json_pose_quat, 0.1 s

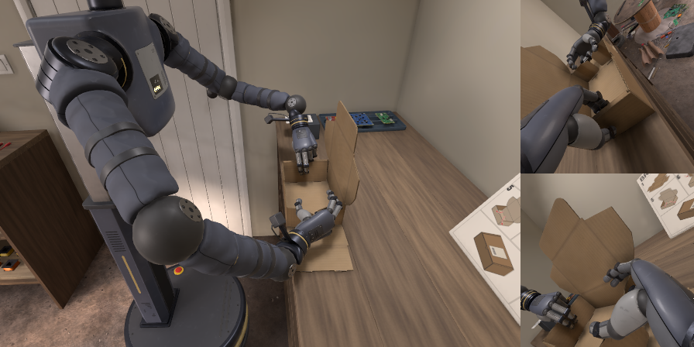R 516 -126 946, 3 100 -7, 98 -2 21, 68, tips 14 5 124, 24 88 126, 6 88 125, -10 40 66, -21 39 60. L 512 99 903, 14 -14 -98, -2 99 -14, 17, tips 15 -41 124, 24 -72 125, 6 -73 125, -10 -43 56, -22 -41 51. Base. Camera 398 -736 1439, -3 83 -55, 100 0 -5
{"right": {"position": [0.516, -0.126, 0.946], "rotation": [0.421, -0.470, -0.561, -0.536], "gripper": 0.068, "thumb": [0.014, 0.005, 0.124], "index": [0.024, 0.088, 0.126], "middle": [0.006, 0.088, 0.125], "ring": [-0.010, 0.040, 0.066], "little": [-0.021, 0.039, 0.060]}, "left": {"position": [0.512, 0.099, 0.903], "rotation": [0.067, -0.012, 0.995, -0.072], "gripper": 0.017, "thumb": [0.015, -0.041, 0.124], "index": [0.024, -0.072, 0.125], "middle": [0.006, -0.073, 0.125], "ring": [-0.010, -0.043, 0.056], "little": [-0.022, -0.041, 0.051]}, "base": [0.000, 0.000, 0.000]}

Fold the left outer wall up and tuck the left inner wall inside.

{"right": {"position": [0.515, -0.127, 0.941], "rotation": [0.418, -0.468, -0.562, -0.538], "gripper": 0.071, "thumb": [0.007, 0.002, 0.123], "index": [0.024, 0.089, 0.126], "ring": [-0.010, 0.041, 0.066], "little": [-0.021, 0.039, 0.059]}, "left": {"position": [0.511, 0.093, 0.901], "rotation": [0.067, -0.017, 0.995, -0.071], "gripper": 0.020, "thumb": [0.015, -0.040, 0.124], "index": [0.024, -0.075, 0.125], "middle": [0.006, -0.075, 0.124]}}
